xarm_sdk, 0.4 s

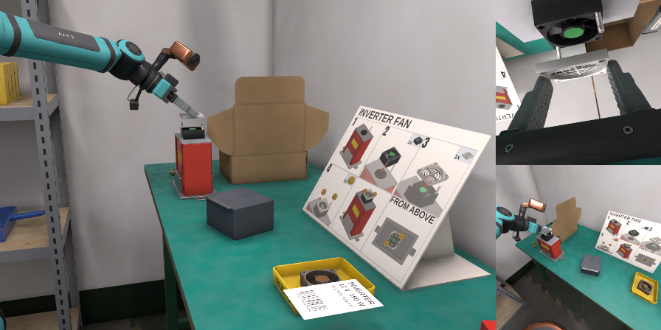R 695 -2 232, 67 -38 -64, 50 87 0, 59. Camera -136 -1016 411, 70 67 -25, 69 -72 0
arm.set_servo_cartesian([695.0, -1.8, 232.2, -179.7, 50.4, 150.5])
arm.set_gripper_position(453)

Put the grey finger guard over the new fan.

arm.set_servo_cartesian([697.4, 1.3, 218.8, -179.9, 50.4, 150.5])
arm.set_gripper_position(383)
